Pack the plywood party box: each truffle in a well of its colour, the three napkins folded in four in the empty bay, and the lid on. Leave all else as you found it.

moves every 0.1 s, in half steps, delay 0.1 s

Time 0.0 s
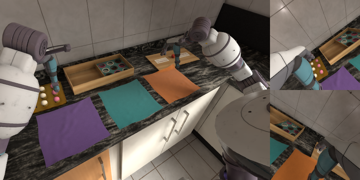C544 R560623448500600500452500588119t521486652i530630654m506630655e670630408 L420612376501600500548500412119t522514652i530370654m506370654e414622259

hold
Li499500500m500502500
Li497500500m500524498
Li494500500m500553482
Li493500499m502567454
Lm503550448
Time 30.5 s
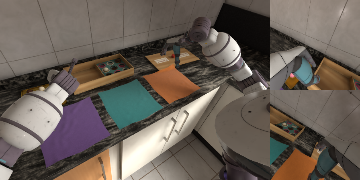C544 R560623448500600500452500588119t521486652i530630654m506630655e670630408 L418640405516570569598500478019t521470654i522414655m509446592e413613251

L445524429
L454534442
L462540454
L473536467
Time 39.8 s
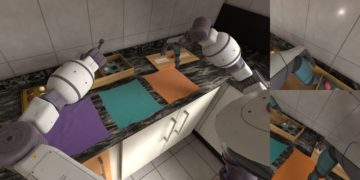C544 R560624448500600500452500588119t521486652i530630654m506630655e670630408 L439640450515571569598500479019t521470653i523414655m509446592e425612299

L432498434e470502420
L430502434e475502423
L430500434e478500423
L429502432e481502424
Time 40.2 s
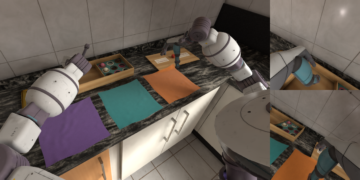C544 R560623448500600500452500588119t521486652i530630654m506630655e670630408 L424640436515570569598500478019t521470653i523414655m509446592e419613282

L431502432e483502424
L432504434e486502427
L430500434e489500425
L430500434e492500428
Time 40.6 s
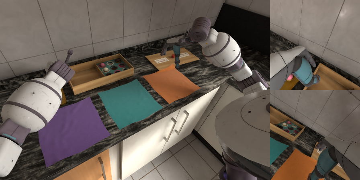C544 R560624448500600500452500588119t521486652i530630654m506630655e670630408 L409640422516571569598500478019t521470653i523414655m509446592e415613266

L432500434e494500430
L431504432e496502429
L430500434e498500431
L430500434e500500439
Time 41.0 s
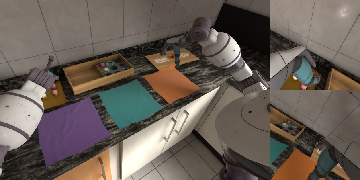C544 R560624448500600500452500588119t521486652i530630654m506630655e670630408 L394640408516571569598500478019t521470653i523414655m509446592e413613250

L432502434e502500438
L434512436e503502444
L437524441e504504450
L447536449
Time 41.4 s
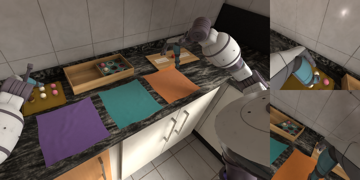C544 R560623448500600500452499588119t521486652i530630654m506630655e670630408 L379642394516571569598500478019t521470653i523414655m509446592e414614237

L459540459
L472534471
L480524482
L490512492
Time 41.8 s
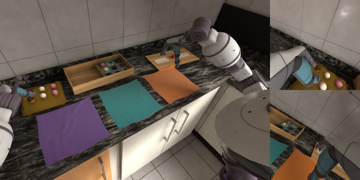C544 R560624448500600500452500588119t521486652i530630654m506630655e670630408 L371649386516571569598500478019t521470653i523414655m509446592e415615230

hold
hold
hold
hold
L500512500t500501500i499499500
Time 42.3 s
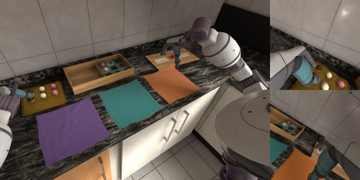C544 R560624448500600500452500588119t521486652i530630654m506630655e670630408 L370650385516571569598500478019t521470653i523414655m509446592e415616229

L500526500t500504500i499496500
L500532500
L500530500t500504500
L500530500t500502500
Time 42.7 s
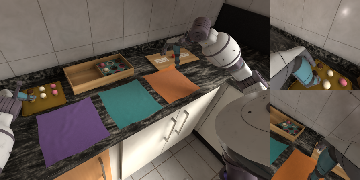C544 R560624448500600500452500588119t521486652i530630654m506630655e670630408 L370655385516571569598500478024t521473653i522411655m509446592e415617229

L500528500
L500516500
hold
hold
